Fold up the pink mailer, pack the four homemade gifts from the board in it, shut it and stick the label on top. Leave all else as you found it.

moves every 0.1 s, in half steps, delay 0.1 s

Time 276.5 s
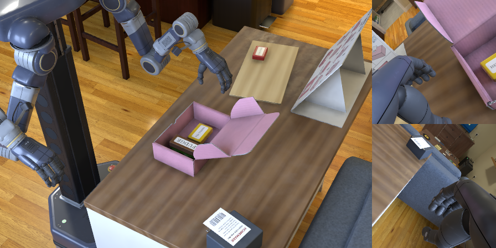C543 R397780504516598493589483458029t515525624i521569625m504569625r487570622l473572609e349798556 L516798627500600499416501554078t515500624i521407625m504407625r487406622l472405607e460806676

L570502615502488501500
L572502616500488500500
L572500616500488500500
L572502616501488498500e528486535
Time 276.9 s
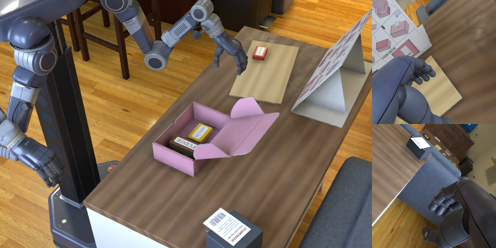C543 R397780504516598493589483458029t515525624i521569625m504569625r487570622l473572609e349798556 L534798656499600500411500546078t515500624i521407625m504407625r487406622l472405607e464805683

L572502616501488498500e529482537
L570502615500486500500
L570502613500486500500
L570502615501488498500
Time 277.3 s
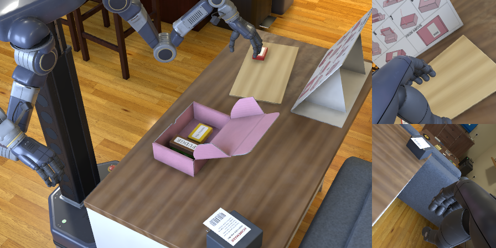C543 R397780505516598493589483458029t515525624i521569625m504569625r487570622l473572609e349797556 L548799678499600499408500538078t515500624i521407625m504407625r487406622l472405607e469801689

L570502613501488498500
L563510603501488498500
L553522585502490499500
L531548552
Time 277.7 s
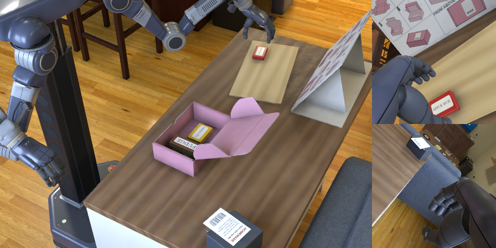C543 R397780505516598493589483458029t515525624i521569625m504569625r487570622l473572609e349798556 L564802704499600499404499529078t515500624i521407625m504407625r487406622l472405607e478792698

L511566520501498498500
L501548502
hold
hold
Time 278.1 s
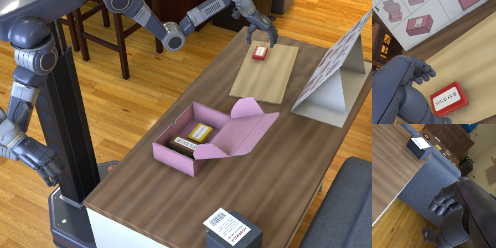C543 R397780505516598493589483458029t515525624i521569625m504569625r487570622l473572609e349798556 L565811707500600499404500528078t515500624i521407625m504407625r487406622l472405607e476794698

hold
hold
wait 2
L496498499
hold
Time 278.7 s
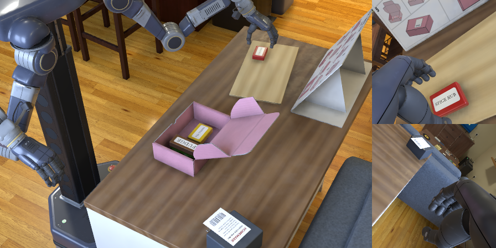C543 R397780505516598493589483458029t515525624i521569625m504569625r487570622l473572609e349798556 L565811706500600500404500528078t515500624i521407625m504407625r487406622l472405607e476795698

L498500499
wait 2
L498526501500502500500
L498550501500506500500
L498550501
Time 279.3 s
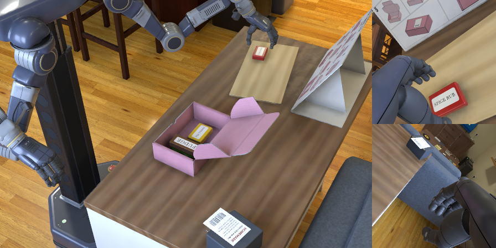C543 R397780505516598493589483458029t515525624i521569625m504569625r487570622l473572609e349798556 L565814706500600500404500529078t515500624i521407625m504407625r487406622l472405607e475795698

L499536502
L498520501
L498506501
hold
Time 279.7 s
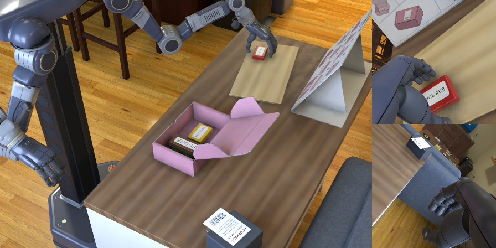C543 R397780505516598493589483458029t515525624i521569625m504569625r487570622l473572609e349798556 L565822706500600500405500531078t515500624i521407625m504407625r487406622l472405607e472797697

hold
Lt500495500i500505500m500504500r500503500l500504501
Lt500494500m500505500r500504500l500504502
Li500505500m500505500r500504500l500504501
Lt500495500i500505500m500505500r500504500l500508501
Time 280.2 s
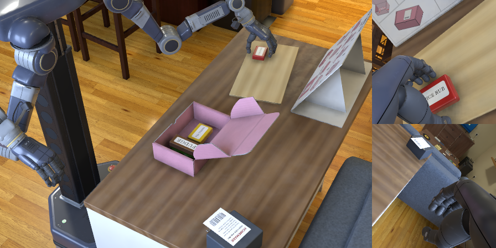C543 R397780505516598493589483458029t515525624i521569625m504569625r487570622l473572609e349798556 L565822706500600500405500531069t515495624i521411625m504411625r487409622l472409608e472797697

Lt500495500i500505500m500505500r500504500
Lt500495500i500505500m500505500r500504500l500506500
Lt500495500i500505500m500505500r500505500l500505500
Lt500495500i500505500m500505500r500505500l500505500
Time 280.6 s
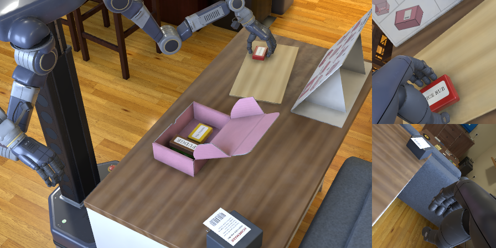C543 R397780505516598493589483458029t515525624i521569625m504569625r487570622l473572609e349798556 L565822706500600500405500531058t515490624i521417625m504417625r487414622l472418609e472797697

Lt500496500i500505500m500505500r500505500l500505500
Lt500496500i500505500m500505500r500505500l500505500
Lt500496500i500505500m500505500r500505500l500505500
Lt500501500i501500500m500502500r500505500l500505500
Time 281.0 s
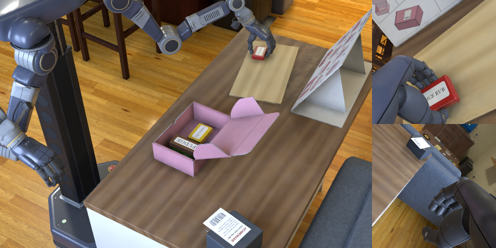C543 R397780505516598493589483458029t515525624i521569625m504569625r487570622l473572609e349798556 L565822706500600500405500531048t515486624i521423625m504422626r487420622l472424609e472797697

Lt500494500i500502500r500507500l500501500
Lt501487498i500505499m500502499
Lt501481497i499509499m500504499r500503499
Li500508499r500503499
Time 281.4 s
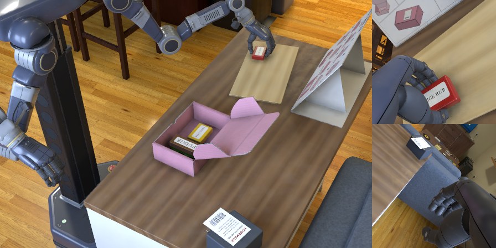C543 R397780505516598493589483458029t515525624i521569625m504569625r487570622l473572609e349798556 L565822706500600500405500531047t515485624i521424625m504423626r487425622l472427609e472797697

Lt500482497i500510499m500506499l500502500
Li500511498
Lt499482497
L498492499
L497458497
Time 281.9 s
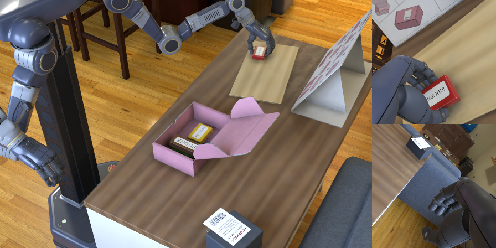C543 R397780505516598493589483458029t515525624i521569625m504569625r487570622l473572609e349798556 L565822706500600500405500531045t516484624i521424625m504424625r487424622l472428609e472797697

L493424490
L474420466500504500500
L456432436500506500500
L443448414500506500500
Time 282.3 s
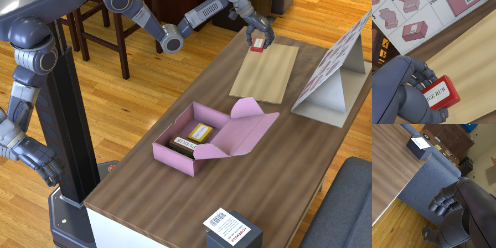C543 R397780505516598492589483458029t515525624i521569625m504569625r487570622l473572609e349798556 L562808701500600500405500533045t515484624i521424625m504424625r487424622l472428609e474796697

L434462401499506502500
L430478395499508502500
L428490393499508502500e466526474
L429494391499508502500
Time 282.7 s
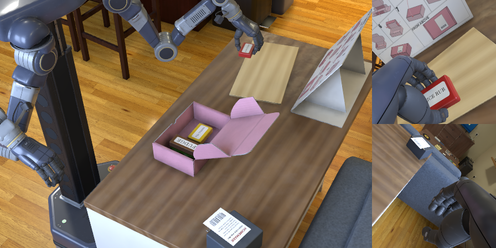C543 R397780505516598493589483458029t515525624i521569625m504569625r487570622l473572609e349798556 L546801675500600500407500538045t515484624i521424625m504424625r487424622l472428609e467802689

L429494391499508502500
L429496391498508499500
L428496393498508499500
L430496393499508502500
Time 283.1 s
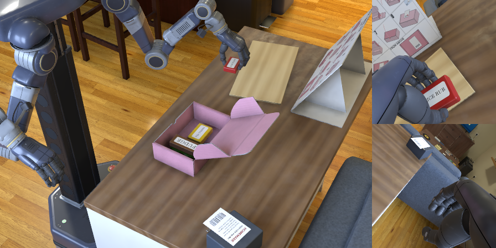C543 R397780504516598493589483458029t515525624i521569625m504569625r487570622l473572609e349798556 L530800651501600500410501543045t515484624i521424625m504424625r487424622l472428609e460806683

L430496393499510502500
L430498393499510502500
L433498392500508500500t498482497i500509499m501505499r501503499
L433498392498508499500
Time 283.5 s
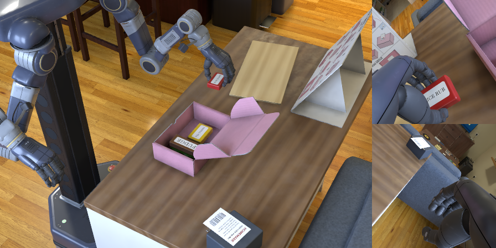C543 R397780504516598493589483458029t515525624i521569625m504569625r487570622l473572609e349798556 L515799626500600501413500549045t515484624i521424625m504424625r487424622l472428609e459807676

L435498392498510501500
L439502392499510502500
L449508392500508500500e520482460
L474524399t500482497r500502500
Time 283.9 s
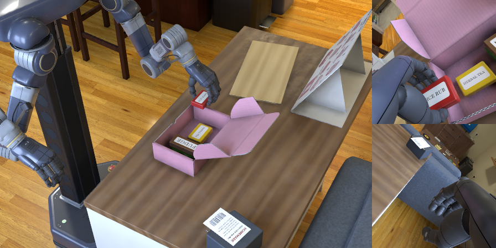C543 R397780504516598493589483458029t515525624i521569625m504569625r487570622l473572609e349798556 L502800601500600501416500555045t514484624i521424625m504424626r488424622l472428609e462804667

L496542412
L503558445
L503564482
L502556501
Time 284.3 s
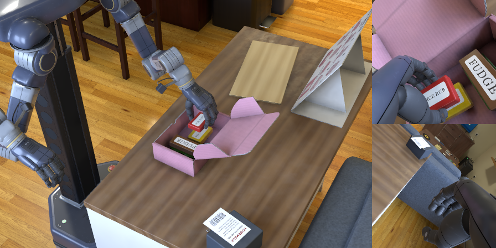C543 R397780504516598493589483458029t515525624i521569625m504569625r487570622l473572609e349798556 L501812587500600501417499555045t514484624i521424626m504424626r487423622l472428609e460804665

L501540504
L501522504
hold
hold
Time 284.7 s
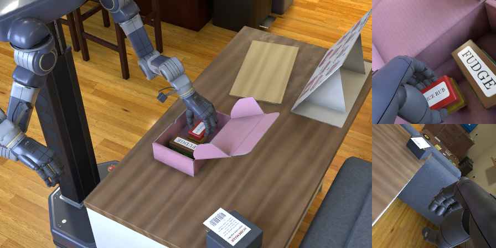C543 R397780504516598493589483458029t515525624i521569625m504569625r487570622l473572609e349798556 L502818588500600500417500555045t514484624i521424626m504424626r487423622l472428609e458806667

Lt501482497
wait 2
L501498504
L500498506
hold
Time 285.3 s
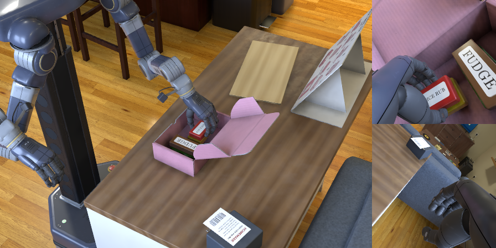C543 R397780504516598493589483458029t515525624i521569625m504569625r487570622l473572609e349798556 L502818588500600500417500555045t514484624i521424626m504424626r487423622l472428609e458806667

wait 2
Lt501491499i500505499m500503499r500502500
Lt499500500i500501500m500501500r500501500
Lt500501500i500498500m500498500r500498500l500498500
Lt500502500i500497500m500497500r500496500l500497500
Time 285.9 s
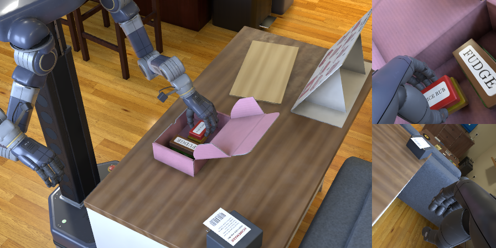C543 R397780504516598493589483458029t515525624i521569625m504569625r487570622l473572609e349798556 L502818588500600500417500555047t515486624i521424626m504424626r487423622l472428609e457806667

Lt500503500i500496500m500496500r500495500l500495500
Lt500504500i500496500m500496500r500496500l500496500
Lt500502500l500493500
Ll500492500
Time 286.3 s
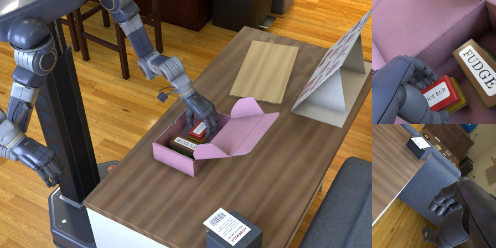C543 R397780504516598493589483458029t515525624i521569625m504569625r487570622l473572609e349798556 L502818588500600500417500555054t515489624i521420626m504419626r487419622l472424609e457806667

Lt500499500l500494500
hold
hold
Rt500502500r500497500l500497500 L497460503t500502500i500497500m500498500r500497500l501497500
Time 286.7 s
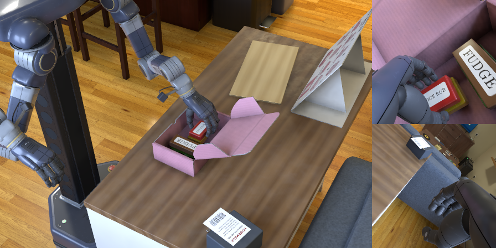C543 R397780504516598493589483458029t515525624i521569625m504569625r487570622l473572609e349798556 L502818588500600500417500555055t515489624i521418626m504418626r487418622l472416609e457806667

Rt501513498i500494499m500497500 L493422502499500498500
Rt500503500i500499500m500500501 L492402498497500495500
Rt501513496i500493498m500496499 L497398489496500493500
Rt499495501i500501501m500499500 L515402475494500492500
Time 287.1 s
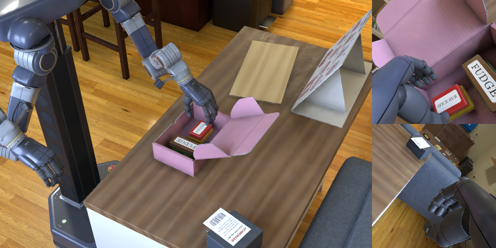C543 R397780504516598493589483458019t516532623i521565624m504567625r487567622l473569609e349798556 L501798587504600498417504555059t515490624i521416626m504416626r487415622l473413609e465800660

L535408464493500494500
L549414458495500495500e555436451
L554422455496500493500
L557434454496500493500
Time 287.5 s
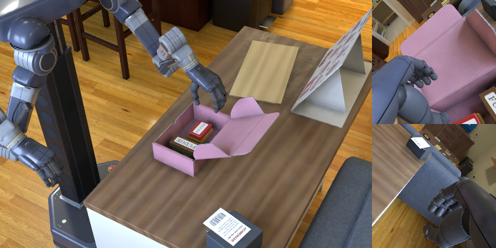C543 R397780504516598493589483458024t515528624i521566626m504566625r487567622l473569609e349798556 L511779577509599495417510555059t515490624i521416626m504416626r487415622l473413609e476786649

L559446454495500495500
L561464453
L563480451497500497500
L565496452
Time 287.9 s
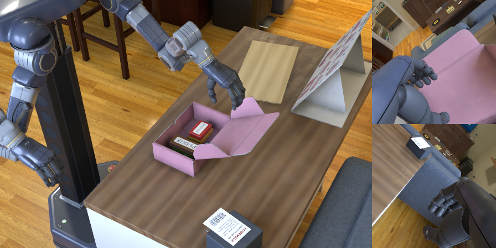C543 R397780504516598493589483458024t515528624i521566626m504566625r487567622l473569609e349798556 L525771566511599493417513555059t515491624i521416626m504416626r487415622l473413609e481774641

L566506450497500497500
L566510450
L566512450
L565512452
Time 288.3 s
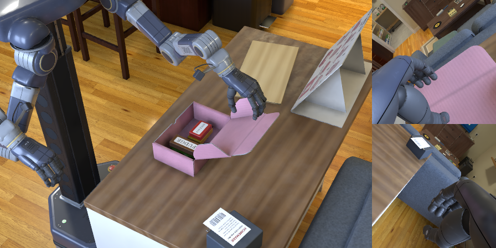C543 R397780504516598493589483458024t515528624i521566626m504566625r487567622l473569609e349798556 L538772555511599492417514555060t515491624i521416626m504416626r487415622l473413609e483766637

L560510455497500495500
L539506473
L512504493
hold
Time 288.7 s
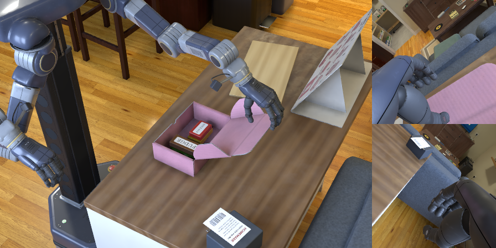C543 R397780504516598493589483458024t515528624i521566626m504566625r487567622l473569609e349798556 L549774547513599492418515555060t515491624i521416626m504416626r487415622l473413609e483753630

hold
L501500504500500500500
hold
L499508504
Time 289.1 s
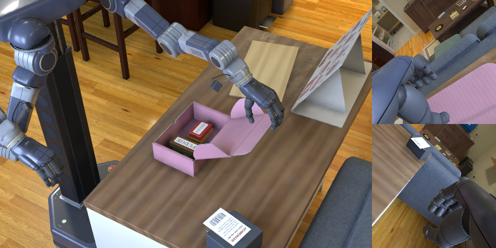C543 R397780504516598493589483458024t515528624i521566626m504566625r487567622l473569609e349798556 L549774547513599492418516555060t515491624i521416626m504416626r487415622l473413609e483753630

L496528505501500504500
L494542507504500507500
L489540509
L482520514501500502500
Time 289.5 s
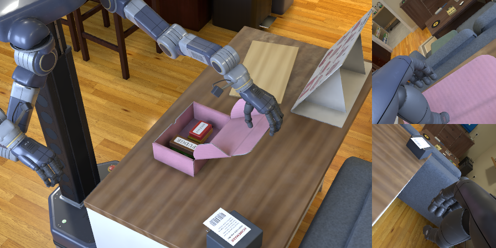C543 R397780504516598493589483458024t515528624i521566626m504566625r487567622l473569609e349798556 L548781547510599493417512555060t515491624i521416626m504416626r487415622l473413609e482754630

L476490520500500500500
L468466526499500498500
L463460529497500497500
L458460530495500495500
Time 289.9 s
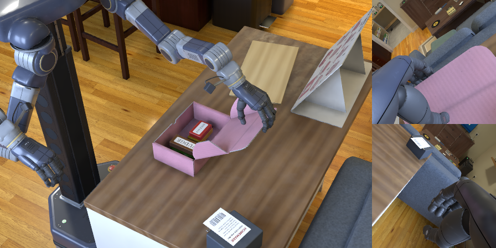C543 R397780504516598493589483458024t515528624i521566626m504566625r487567622l473569609e349798556 L541776552511599492417514555060t515491624i521415625m504416626r487415622l473413609e482764634

L453458535494500492500e504534524
L443456540493500490500i499502500l499501500
L435456546492500485500
L430462551492500485500
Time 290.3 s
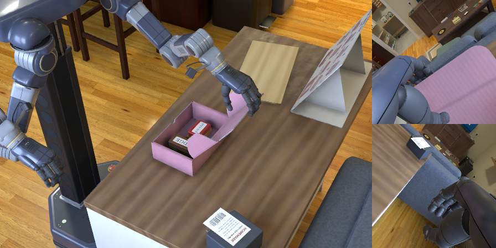C543 R397780504516598493589483458024t515528624i521566626m504566625r487567622l473569609e349798556 L530767560521597486419525554060t515491624i521415625m504416626r487415622l472412609e482773640

L427472552490500485500l500502500
L425482554490500485500i500502500
L422492555490500485500
L435498546491500487500i500501500l500502501
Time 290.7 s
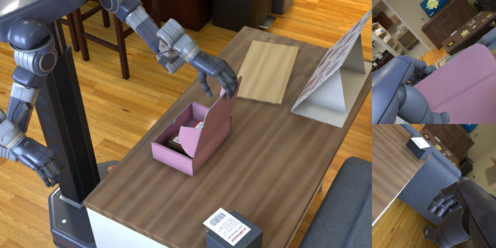C543 R397780504516598493589483458024t515528624i521566626m504566625r487567622l473569609e349798556 L513762571533592478424540551059t515491624i521416625m504416626r487415622l472413609e477785647

L466500526i500499500l500503501
Ll500502501
hold
hold
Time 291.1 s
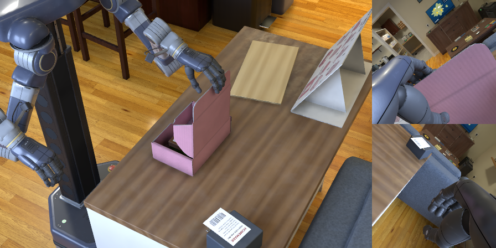C543 R397780504516598493589483458024t515528624i521566626m504566625r487567622l473569609e349798556 L509762574536590476425543550060t515491624i521416625m504416626r487415622l473414609e475788649

hold
L497496503t500498500i500502500m500503500r500502500l500499500
L495496503t500495500i500505500m500505500r500505500
L498494501m500505500
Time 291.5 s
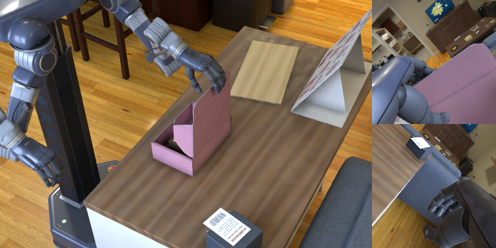C543 R397780504516598493589483458024t515528624i521566626m504566625r487567622l473569609e349798556 L509762574535591477425542550058t515490624i521417625m504418626r487416622l472413610e475787648

L502494501t500496500i500505500m500505500r500505500l500499500
L504496501t500496500i500505500m500506500r500505500
L504496501t500496500i500505500m500506500r500505500
L502494501t500496500i500505500m500506500r500505500l500499500
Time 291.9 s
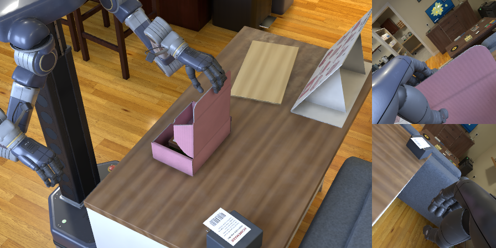C543 R397780504516598493589483458024t515528624i521566626m504566625r487567622l473569609e349798556 L510761573535591477425542550044t515484624i521424625m504425626r487423622l472412609e476786648

L502494501t500496500i500505500m500506500r500506500
L504494499t500496500i500505500m500501499r500506500
L504494499t500496500i500505500r500506500l500499500
L502494501t500496500i500505500r500506500
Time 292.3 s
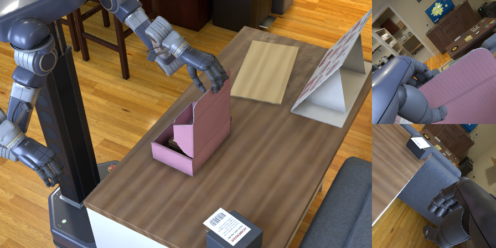C543 R397780504516598493589483458024t515528624i521566626m504566625r487567622l473569609e349798556 L511760572535591477425542550035t515479625i521430625m504429625r487430622l472411609e476785647

L502494501t500496500i500505500m500499500r500503500
L504494501t500496500i501505500r500500499
L504494501t500496500i501506500
L504494501t500495500i500506500
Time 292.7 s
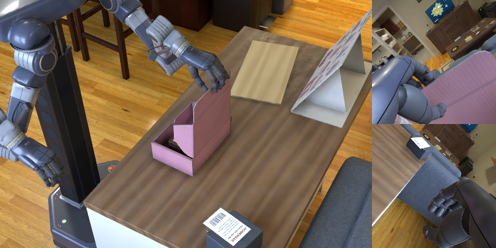C543 R397780504516598493589483458024t515528624i521566626m504566625r487567622l473569609e349798556 L511759572535591476425542550028t515475625i521436626m504428625r487432621l472411609e477784646

L504494501t500496500i500504500r500499500
L504496501t500496500i500500499
L502496501t500496500
L502494501t500496500i500498500
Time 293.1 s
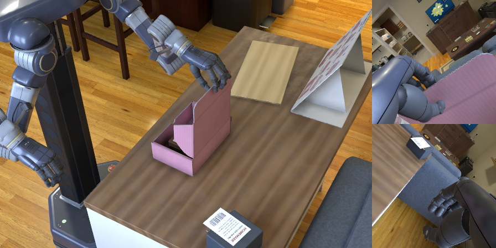C543 R397780504516598493589483458024t515528624i521566626m504566625r487567622l473569609e349798556 L512758571535591477425542550021t515470625i521438625m504428625r487431621l472411609e477784646

L502494501t500496500
L502496501t500496500
Lt500496500
Lt500496500
